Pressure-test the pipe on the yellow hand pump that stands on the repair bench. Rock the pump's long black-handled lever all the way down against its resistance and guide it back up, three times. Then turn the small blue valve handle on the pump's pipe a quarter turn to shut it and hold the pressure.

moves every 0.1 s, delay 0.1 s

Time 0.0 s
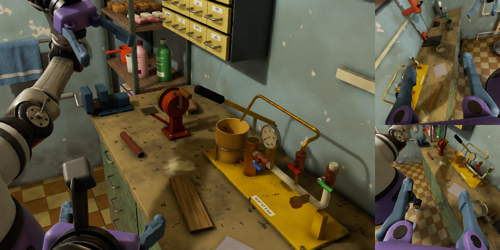C529 R477583335499544590599515494100e441619246 L462556423570547445434513426100e412585510

hold
L501501502499499501500
L503503505498497502500
L507506512496495503500
L511510519493492506500
L514513524491489508500
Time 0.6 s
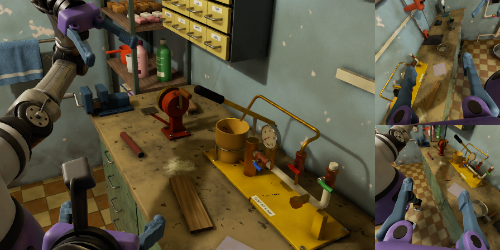C529 R476583334499544590599515494100e441619246 L465558426571547447438507422100e414588511

L515514526491487508500
L514515527491487509500
L514515528490487509500
L515515528490486509500
L515515528491486509500
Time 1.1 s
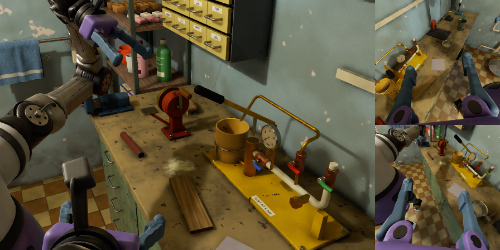C529 R476583335499544590599515494100e441619246 L473566441574550455458482411100e428604509

L514515528491487509500
L514515528490487509500e509520494
L515515528490486509500e499518498
L516515528491486509497e493513500
L516515527491487509500e490510501
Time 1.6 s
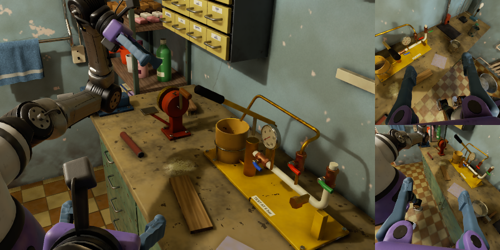C529 R477583335499544590599515494100e441619246 L482574456575556464487460410100e434617506

L516515526490487509493e490509501
L516515526490487509500e490507501
L517515525491487509496e490505502
L518516524491487509500e491504502
L519516523491486509496
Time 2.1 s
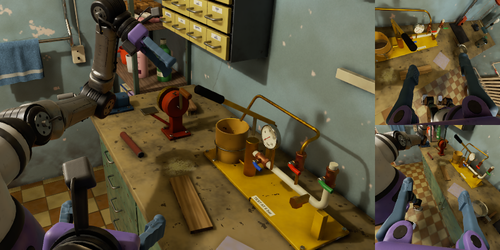C529 R476583335499544590599515494100e441619246 L490582469572562470514445418089e429622507

L519516523490486508500
L520517521490487508496
L521519519490487509500
L522519517491487509493
L523520514491487509500
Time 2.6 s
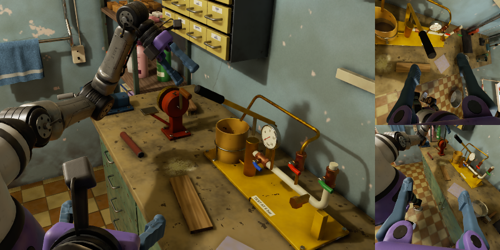C529 R476583335499544590599515494100e441619246 L503592482567570476546436439077e427623507

L523522510490487508496
L521522504492490506500
L518521499495493504500
L512515497498496502500
L507509497
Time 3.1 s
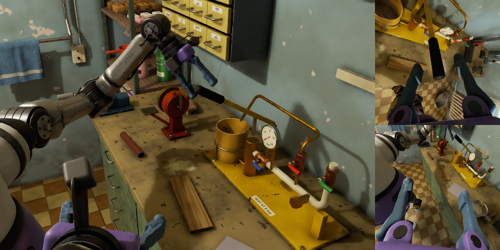C529 R477584335499544590599515494100e441619246 L514604485562576478564436458070e427621508

L503504498
hold
L500500500
hold
L500500500500500500475
L501502500
L502505499500500500460
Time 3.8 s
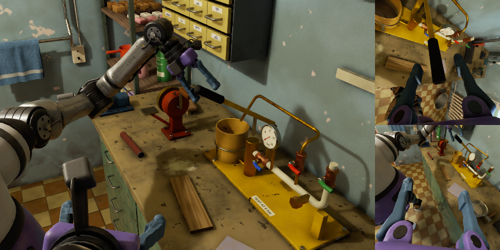C529 R477583335499544590599515494100e441619246 L515606484562576478564436458070e427622507

L502506498500500500460
L501503499500500500460
L500500500500500500472
L499500500
L497506499501500498500
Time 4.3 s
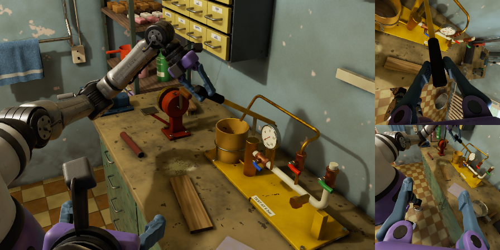C529 R477584335499544590599515494100e441619246 L516607483562575478564435458024e427623507

L492515496503500495500
L487529493505501490500
L484541491507501486500
L484549491508500484500
L486553492507500484500
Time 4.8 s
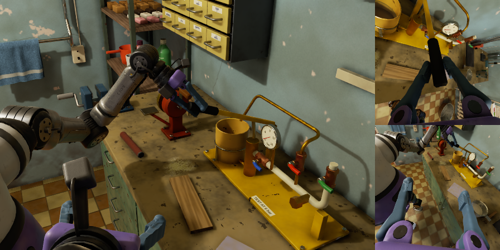C529 R476583335499544590599515494100e441619246 L511620481576564485550429451024e422644499

L489552494507501486500
L492548496506501488500e454540452
L494541497505500491500
L496533498503500495500
L497524499501500498500
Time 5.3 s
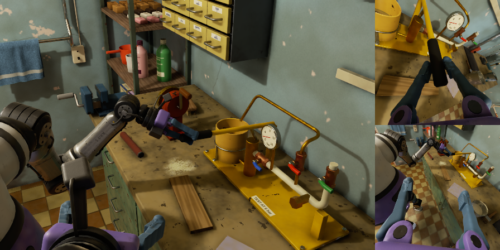C529 R476584334499544590599515494100e441619246 L507642479591542492530424442024e399671475

L497517499500500500500
L498510499499501505500
L498500499496502509500
L500483500493501513500
L503465502492500517500
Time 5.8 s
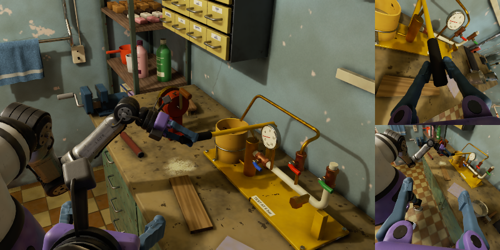C529 R477584335499544590599515494100e441619246 L507641479589544491532424443024e398672473

L507457504491500519500
L511455505491501518500
L514456507492501517500
L517458508492500517500
L516467508494500514500
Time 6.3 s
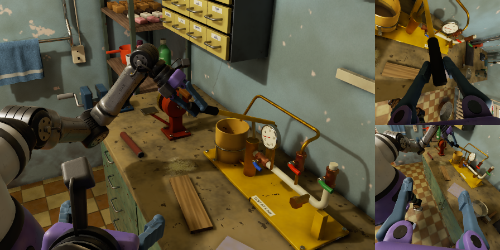C529 R476583335499544590599515494100e441619246 L512615481570569481556431454024e423644499

L512478506496500509500
L504496502499500503500
L495514497502500496500
L488531493505500489500
L484545491507500485500
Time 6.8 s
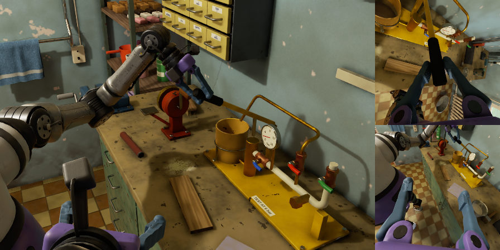C529 R477583334499544590599515494100e441619246 L514611482566572481560433456024e427629505

L484552491508500484500
L487555492507501485500
L490554494506501487500
L493550496506500488500e454542452
L496543498505500491500e461528459
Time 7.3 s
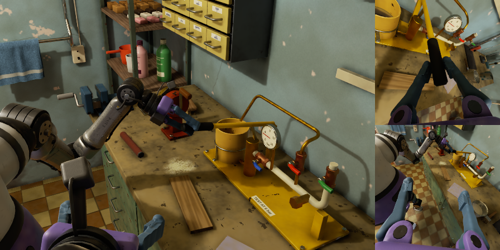C529 R476583334499544590599515494100e441619246 L507632479585551489538425446024e409665483

L497535499503500495500e472517469
L499526499502500498500
L499518499
L499510500498501506500
L500500500496501509500
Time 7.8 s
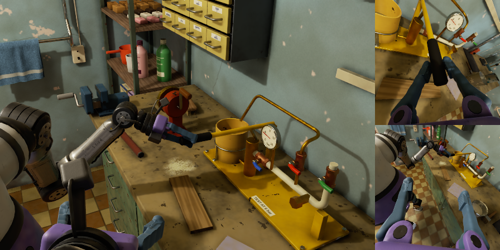C529 R476583334499544590599515494100e441619246 L506643479592539493527424441024e396674469

L502483501494500513500
L505466502492500517500
L509458504491501519500
L512456505491501518500
L516457507492500518500
